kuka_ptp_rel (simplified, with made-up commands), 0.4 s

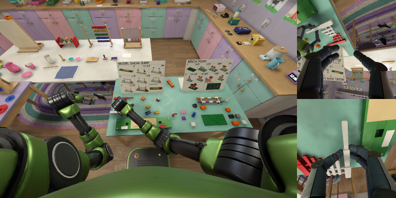R joints -50 19 86 157 78 51, 456 190 812, -8 12 -99, -100 -1 8, 9, tips 0 -14 144, 12 13 146, -12 13 146. L joints 31 4 135 0 -92 -138, 479 392 984, 41 -25 -88, 47 88 -4, 35, tips 0 27 146, 12 -26 147, -12 -26 147. Torso joints 583. Base. Head -2 58. Camera 102 -1 1574, 53 -2 -85, -4 -100 0

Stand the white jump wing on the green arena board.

R: PTP_REL {A1 -0.67, A2 -0.89, A3 2.34, A4 -1.26, A5 0.02, A6 -0.85}
R: GRIP(0.0)
L: GRIP(35.8)
